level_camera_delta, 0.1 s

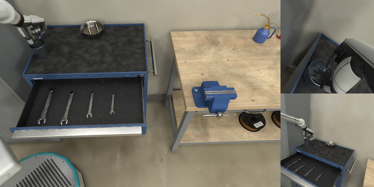R -578 644 831, 0 100 0, 5 0 100, 2, tips 24 49 155, 26 81 156, 10 64 89, -15 61 79, -31 60 72. Camera 839, 0 81 59, 100 0 0

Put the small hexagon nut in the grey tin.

R506508496499500500498t501507497i501493497m500500500r500501500l501500500
